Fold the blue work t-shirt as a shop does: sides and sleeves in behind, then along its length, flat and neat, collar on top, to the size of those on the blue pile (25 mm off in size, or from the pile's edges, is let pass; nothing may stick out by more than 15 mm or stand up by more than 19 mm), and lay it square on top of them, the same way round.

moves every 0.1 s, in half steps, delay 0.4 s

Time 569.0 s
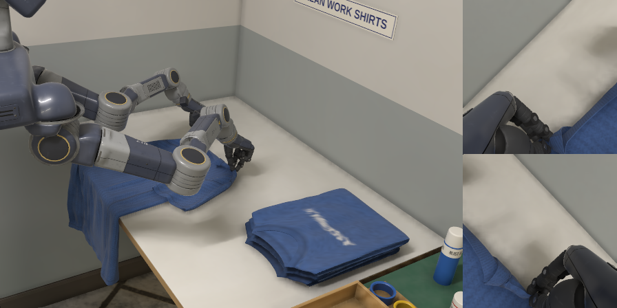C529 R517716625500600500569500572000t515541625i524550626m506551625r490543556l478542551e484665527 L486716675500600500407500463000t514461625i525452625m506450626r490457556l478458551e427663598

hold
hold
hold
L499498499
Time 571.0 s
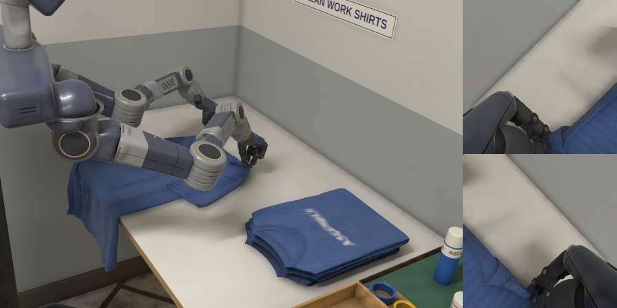C529 R529716632500600500570500572000t515541625i524550626m506551625r490543556l478542551e497665535 L499716683500600500407500463000t514461625i525452625m506450626r490457556l478458551e440663607

B525500499
B514500499
hold
hold
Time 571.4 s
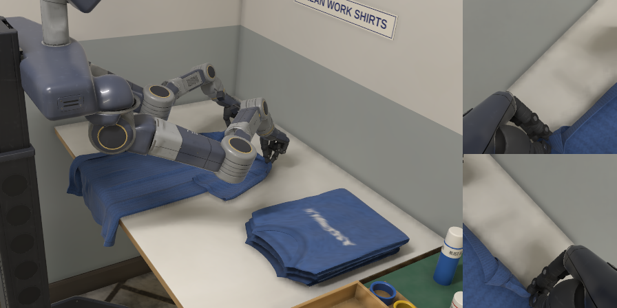C529 R547716642500600500570500572000t515541625i524550626m506551625r490543556l478542551e514665545 L517716693500600500407500463000t514461625i525452625m506450626r490457556l478458551e457663616

hold
hold
hold
hold
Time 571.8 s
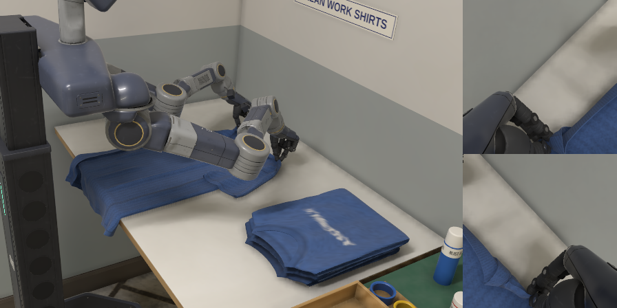C529 R553716646500600500570500571000t515541625i524550626m506551625r490543556l478542551e520665549 L523716696500600500407500463000t514461625i525452625m506450626r490457556l478458551e463663620

hold
hold
hold
hold
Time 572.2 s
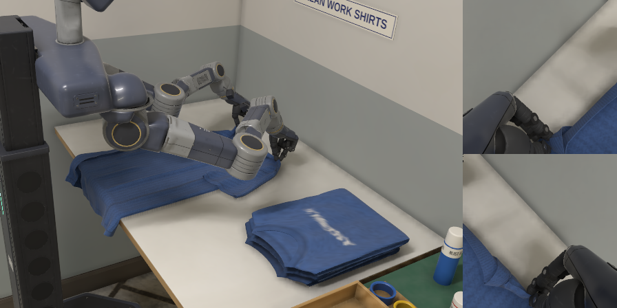C529 R552716646500600500570500571000t515541625i524550626m506551625r490543556l478542551e519665549 L522715696501600500407500463000t514461625i525452625m506450626r490457556l478458551e463663620

hold
hold
hold
hold
